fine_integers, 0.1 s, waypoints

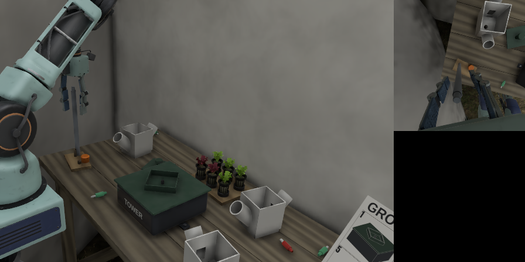R 395 412 204, 0 2 -100, 42 -91 -2, 60. Base. Camera -161 -701 653, 67 63 -40, 70 -71 7
39480,41166,20413,-30499,-6765,-47,6024,0,0,0

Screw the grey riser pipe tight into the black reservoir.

39493,41161,20460,-30581,-6770,-84,2023,1,0,0
